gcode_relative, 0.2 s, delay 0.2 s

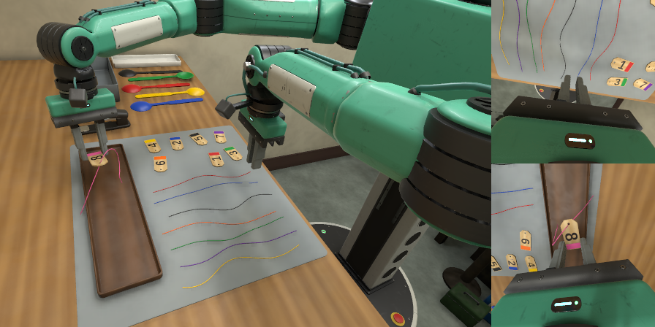R 745 -213 78, -3 15 -99, 99 16 0, 29. L 442 -71 89, 0 0 -100, -2 -100 0, 12. Base. Camera 746 374 483, -43 -67 -60, -88 45 13

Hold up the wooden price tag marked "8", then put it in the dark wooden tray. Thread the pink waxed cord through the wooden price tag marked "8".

T1 G91 G1 X-3.4 Y-24.9 Z-14.4 A0.0 B0.0 C0.0 S0.0
T2 G91 G1 X-2.4 Y7.9 Z-15.7 A0.1 B0.1 C-1.7 S12.0
